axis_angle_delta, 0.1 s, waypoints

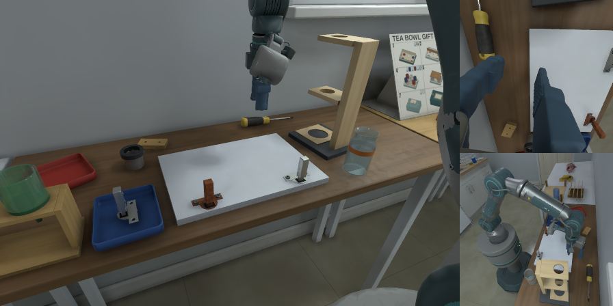R 606 -193 124, -1 0 -100, -91 41 1, 49. Base. Camera 88 210 378, 73 -43 -53, -50 -86 1

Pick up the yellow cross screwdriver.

position: 6.0 -3.5 -3.0; rotation: -0.02 -0.05 1.00 10.4
base: 0.0 0.0 0.0
